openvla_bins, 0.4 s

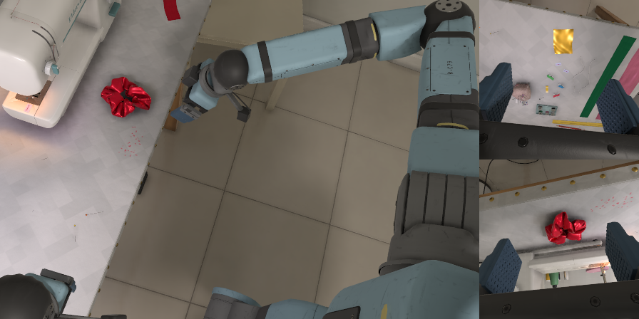R -114 -139 1037, -59 19 78, -27 87 -42, 94. L -269 226 651, -18 38 91, -26 87 -41, 94. Camera 1775, 18 -38 -91

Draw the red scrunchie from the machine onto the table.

done
